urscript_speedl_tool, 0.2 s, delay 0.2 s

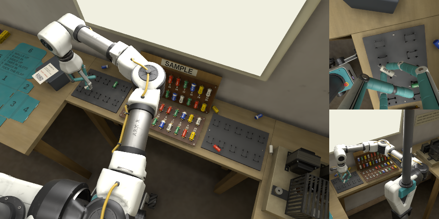R -370 816 550, 2 100 1, 91 -2 41, 38, tips 0 53 154, 10 5 199, -11 5 198. Base. Camera 873, -2 88 47, 100 2 0

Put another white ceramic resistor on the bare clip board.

speedl(in_tool([-0.209, 0.170, 0.004, 0.00, 0.01, -0.62]), a=5)
rq_move(221)
set_thumb([0.000, 0.000, 0.000])
set_index([0.000, 0.000, 0.000])
set_middle([0.000, 0.000, 0.000])
set_base([0.000, 0.000, 0.00])
